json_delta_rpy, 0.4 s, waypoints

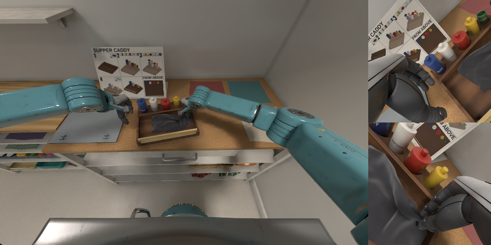R 590 -12 859, 0 0 -100, 94 34 0, 0, tips 13 38 126, 21 53 126, 1 52 127. L 481 235 968, 0 0 -100, -100 -7 0, 45, tips 15 -17 125, 21 -77 125, 4 -76 126. Base. Head 0 52. Camera 143 0 1357, 62 0 -79, 0 -100 0

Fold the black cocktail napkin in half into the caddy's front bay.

{"right": {"position": {"x": 0.4, "y": 4.4, "z": -19.5}, "rotation": {"roll": 0.0, "pitch": 0.1, "yaw": 0.0}, "thumb": {"thumb_x": 5.1, "thumb_y": 33.6, "thumb_z": -14.0}, "index": {"index_x": -1.8, "index_y": -19.2, "index_z": -8.7}, "middle": {"middle_x": 3.6, "middle_y": -12.4, "middle_z": -6.6}}, "left": {"position": {"x": 0.0, "y": 0.1, "z": 0.0}, "thumb": {"thumb_x": 0.1, "thumb_y": 0.1, "thumb_z": 0.0}, "index": {"index_x": 0.0, "index_y": -0.1, "index_z": 0.0}, "middle": {"middle_x": 0.0, "middle_y": -0.1, "middle_z": 0.0}}, "base": {"forward": 0.2, "left": 0.0, "turn_left": 0.0}, "head": {"pan": -0.1, "tilt": 0.0}}
